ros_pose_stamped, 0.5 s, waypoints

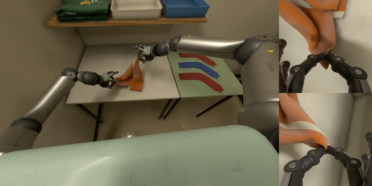R 734 -76 965, 55 53 -64, 61 26 75, 0, tips 0 -10 145, 23 78 145, 0 7 147, -23 78 145. L 600 142 859, 46 -38 -80, -81 19 -55, 0, tips 0 10 145, 23 -78 145, 0 -7 147, -23 -78 145. Base. Head -6 59. Camera 123 -7 1457, 51 -6 -86, -11 -99 0
right_pose: {position: {x: 0.7339, y: -0.0761, z: 0.9653}, orientation: {x: 0.450, y: 0.786, z: 0.407, w: 0.117}}
right_gripper: {position: 0.0000}
right_thumb: {thumb_x: 0.0000, thumb_y: -0.0096, thumb_z: 0.1449}
right_index: {index_x: 0.0230, index_y: 0.0781, index_z: 0.1449}
right_middle: {middle_x: 0.0000, middle_y: 0.0067, middle_z: 0.1473}
right_ring: {ring_x: -0.0230, ring_y: 0.0780, ring_z: 0.1449}
left_pose: {position: {x: 0.5996, y: 0.1418, z: 0.8594}, orientation: {x: -0.558, y: 0.768, z: -0.305, w: 0.077}}
left_gripper: {position: 0.0000}
left_thumb: {thumb_x: 0.0000, thumb_y: 0.0103, thumb_z: 0.1454}
left_index: {index_x: 0.0230, index_y: -0.0776, index_z: 0.1449}
left_middle: {middle_x: 0.0000, middle_y: -0.0067, middle_z: 0.1475}
left_ring: {ring_x: -0.0230, ring_y: -0.0775, ring_z: 0.1450}
base: {forward: 0.0000, left: 0.0000, turn_left: 0.000}
head: {pan: -0.110, tilt: 1.026}

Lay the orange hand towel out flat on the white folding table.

right_pose: {position: {x: 0.7339, y: -0.0760, z: 0.9654}, orientation: {x: 0.450, y: 0.786, z: 0.407, w: 0.117}}
right_gripper: {position: 0.0427}
right_thumb: {thumb_x: 0.0000, thumb_y: -0.0352, thumb_z: 0.1447}
right_index: {index_x: 0.0230, index_y: 0.0984, index_z: 0.1321}
right_middle: {middle_x: 0.0000, middle_y: 0.0331, middle_z: 0.1460}
right_ring: {ring_x: -0.0230, ring_y: 0.1002, ring_z: 0.1311}
left_pose: {position: {x: 0.5998, y: 0.1419, z: 0.8595}, orientation: {x: -0.558, y: 0.768, z: -0.304, w: 0.077}}
left_thumb: {thumb_x: 0.0000, thumb_y: -0.0240, thumb_z: 0.1223}
left_index: {index_x: 0.0230, index_y: -0.0785, index_z: 0.1447}
left_middle: {middle_x: 0.0000, middle_y: 0.0413, middle_z: 0.1075}
left_ring: {ring_x: -0.0230, ring_y: -0.0781, ring_z: 0.1453}
base: {forward: 0.0001, left: 0.0000, turn_left: 0.000}
